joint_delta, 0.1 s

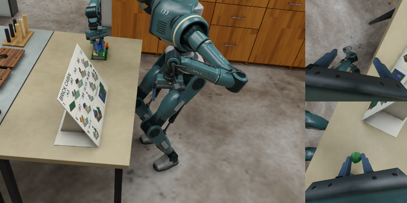R joints 93 44 -99 110 -77 68 -43, 406 -98 895, -9 33 -94, 96 27 0, 30. L joints -47 68 60 134 86 -108 92, 249 419 924, -1 0 -100, 92 -40 -1, 110. Torso joints 344. Base. Camera 819 1332 1802, -37 -67 -64, -91 40 10

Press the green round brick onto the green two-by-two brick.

R502594513517534559357490 L500500500500500500501500 B500500500
